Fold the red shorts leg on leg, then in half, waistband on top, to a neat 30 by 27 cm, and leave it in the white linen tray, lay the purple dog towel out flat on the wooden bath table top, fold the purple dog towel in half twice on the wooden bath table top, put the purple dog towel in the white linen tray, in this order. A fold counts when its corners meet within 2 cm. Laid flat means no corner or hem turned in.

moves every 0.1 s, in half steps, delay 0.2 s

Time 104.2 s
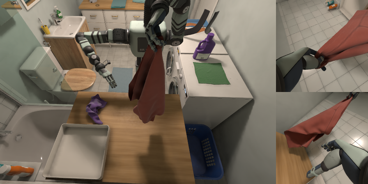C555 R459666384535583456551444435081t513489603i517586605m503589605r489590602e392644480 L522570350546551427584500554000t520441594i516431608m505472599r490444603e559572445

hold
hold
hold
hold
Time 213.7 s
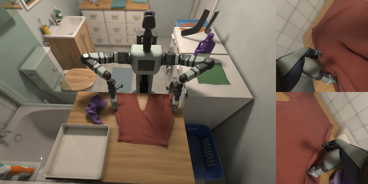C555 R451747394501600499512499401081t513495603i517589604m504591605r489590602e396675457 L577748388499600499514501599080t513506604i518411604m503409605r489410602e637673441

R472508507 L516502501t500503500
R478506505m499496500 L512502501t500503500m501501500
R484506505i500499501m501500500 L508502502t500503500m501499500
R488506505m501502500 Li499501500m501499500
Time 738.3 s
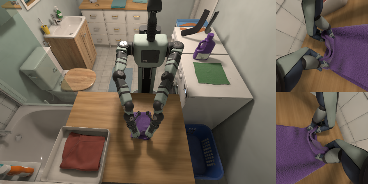C555 R497740326493599515548516414000t516535605i517549605m505546606r490540602e469666402 L520741327507599512557486581000t517465606i519452607m503458605r489462602e554673405

Rt501529484i499485494m499495496r499509502 Lt501468483i497519492m501502497r499491502e510498496
Rt498496499i500509501m499514500r499523502 Lt497495497i499493500m500481501r498474503
R490498504t497470500i501525500m499524500r499531500 L512500506498500498500t495525500i499477500m500472501r499466500
Rt496464499i501527499m500528499r500528498 L510498508t495535499i498476498m500469499r501471498e518492493
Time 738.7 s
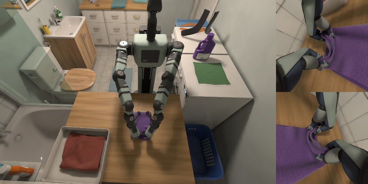C555 R497741326493599515548517414002t516536604i517551606m504549606r489549604e469666402 L521742327507599512557486581000t518464605i521449608m504453606r488453604e555672404

R500498506498500500500t497468499i501522498m500520499r501517498 Lt497538498i497475496r502485497e518490493
R502498506t499487499i500508499m500510499 Lt499519498i498488498m500491499r501493498
R500498504i500501500m500502500 L504496508t500506499i499496499
R498498504498498498500t500501500 L504496506498500502500r500498500e514494496
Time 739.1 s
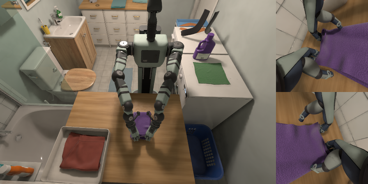C555 R496740326492599514547516413064t512501604i518578605m504576605r489576603e467666402 L522742326508599511557486581063t513499604i517422605m504423605r489425602e558670403

L504496506t500499500
R500496506i500499500 L504496508i500501500
R500496506 L502496508
R498496504498500500500 L504496506
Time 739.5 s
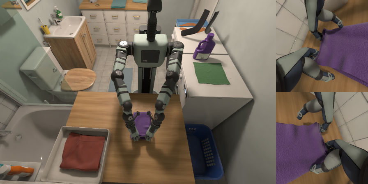C555 R495740326493599513548515414062t512502604i518577605m504576605r489576602e466666402 L522741326507599510557487581062t513498604i517423605m504423606r489423602e561668402

L504496506
hold
L504496506498500502500
hold
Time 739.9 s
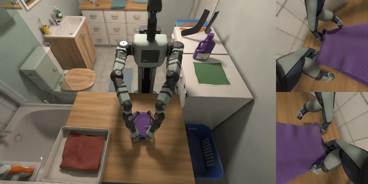C555 R495740326493599512548514414062t512502604i518576605m504576606r489576602e465666402 L522741326507599510557487581062t513498604i517423605m504423606r489423602e561668402

R500498506
hold
R498496504
hold
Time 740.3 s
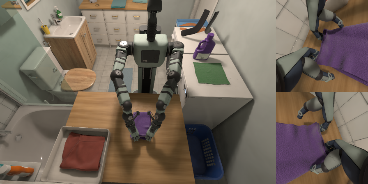C555 R495740326493599512548514414062t512502604i518576605m504576606r489576602e465666402 L523741326507599510557488581062t513498604i517423605m504423606r489423602e563667402

hold
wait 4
R500500508
hold
R500498506
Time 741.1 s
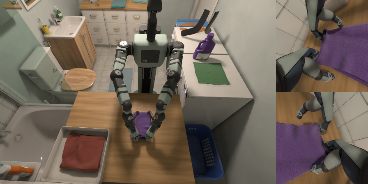C555 R495740326493599512548514414062t512502604i518576605m504576606r489576602e465665402 L523741326507599510557488581062t513498604i517423605m504423606r489423602e563667402

hold
hold
R498498504498500500500t500498500i500502500m500503500r500503500 L506498506t500502500i500498500m500498500r500498500
R492496502498500498500t500494500i500506500m500506500r500506500 L510498504t500506500i500494500m500494500r500494500
R486494502498502498500t500491500i500509500m500509500r500509500 L514496502498500500500t500509500i500493501m500491500r500491500
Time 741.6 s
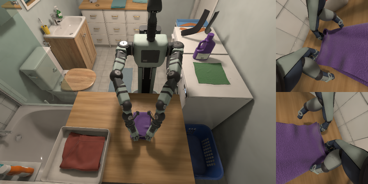C555 R495740326493599512548514414062t512502604i518576605m504576606r489576602e464665403 L523741326507599510557488581062t513498604i517423605m504423606r489423602e563667402

R482494501496502498500t501490499i500510499m500510500r500509500e488508502 L518496501496500502500t500510499i500492500m500489500r500492500
R480494501496500498500t501493499m500508500r500508499e488510500 L522494501496500504500i500493499r500493500
R478494503496500498500 L524492501496500502500r500495500
R478490505496500498500 L522490503496500502500
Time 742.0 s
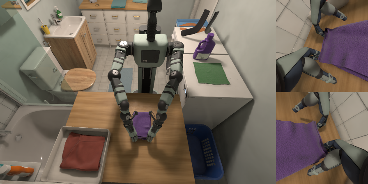C555 R491739325495599510548511413081t513491604i518588605m503588606r489588602e459666403 L526741326505600508557491581080t512509604i518413605m504412606r489413602e569666401

R476488507496500498500r500501500 L520490505496500504500
R476488507494500498500 L522488503496500504500t500501500
R478488507494500498500 L522486503496500502500
R478486507496498496500 L522484503496500502500
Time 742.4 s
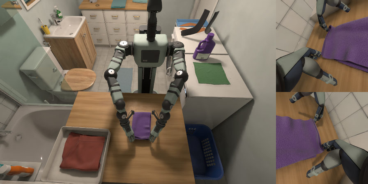C555 R486737325496600506548507412081t513490603i518589604m503590606r489590602e452665405 L531739325503600505557494582080t512510603i517412605m504411606r489410602e577663400

R478484505496498496500 L522484503494500504500
R480484505496500498500 L520484503
R482484505496500498500 L520482503496500502500
R482482505496500498500 L518482505496500502500
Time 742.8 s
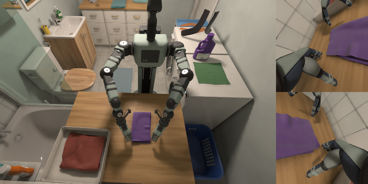C555 R481734326498600503549503413081t513490603i518589604m503590606r489590602e446663407 L535736325501600501557498582080t512511603i517412605m504411606r489410602e584660400

R482482507496500498500 L518482505496500504500
R486482510496500498500 L516482508
R486482514496500498500 L516482510496500502500
R486482516496500496500 L516482512
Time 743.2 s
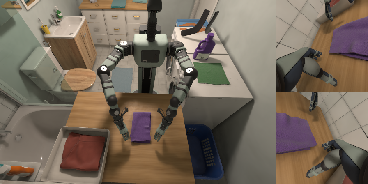C555 R477731326500600500549500413081t513490603i518589604m503590606r489590602e440662410 L539732326499600499558501582080t512511603i517412605m504411606r489410602e590657401

R488480516496500496500 L516480516498500502500
R491482518496500498500 L514480516498502502500
R493484518 L512484514498500502500
R494488514498500498500e486508508 L510488512498500502500
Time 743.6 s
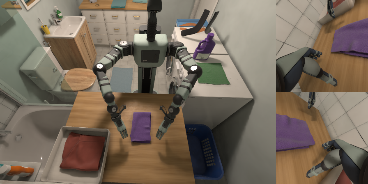C555 R474727329502600497549496413081t513490603i518589604m503590606r489590602e435660412 L541729328498600497558504582080t512511603i517412605m504411606r489410602e595655402

R496490508e492510504 L506490508
R498496506e500502500 L504494504e502506500
Le498510498
hold
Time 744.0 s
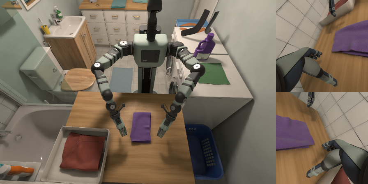C555 R473725331503600496548495413081t513490603i518589604m503590606r489590602e431660415 L543726329497600496558505581080t512511603i517412605m504411606r489410602e600653403

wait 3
R502498502
R502498500
hold
hold
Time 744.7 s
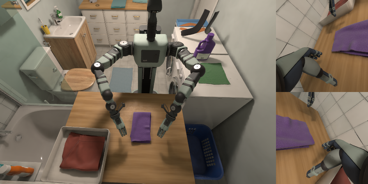C555 R473725331503600496549495413081t513490603i518589604m503590606r489590602e431660415 L543727329497600496558505581080t512511603i517412605m504411606r489410602e600654403

hold
R506496512498504500500 L506498510498500500500
R513492522498506500500 L512498516496502502500
R519490533500510502500 L521498523494502504500
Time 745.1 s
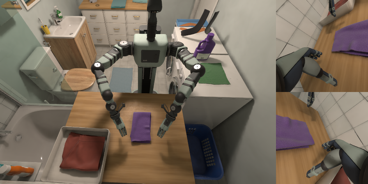C555 R474725331503600495548495412081t513490603i518589604m503590606r489590602e430660415 L544727330497600496558505581080t512511603i517412605m504411606r489410602e601654404

R525490543502514502500 L527498529494502504500
R530490551500516500500 L533498535492504506500
R532492557500518500500 L533500537492506508500
R534494559502520500500 L529500539492506506500
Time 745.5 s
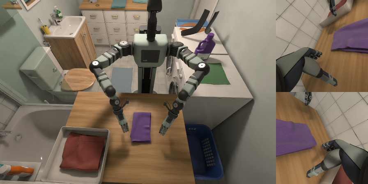C555 R479724340502600495539495408081t513490603i518589604m503590606r489590602e427659418 L549727335493599491559511580080t512511603i517412605m504411606r489410602e611653408

R536494557502518500500e504500496 L525498539490504506500
R534496553500518502500 L521498537490504508500
R534500553500518502500 L517500538492504508500
R534504553502520500500 L513504536492504506500
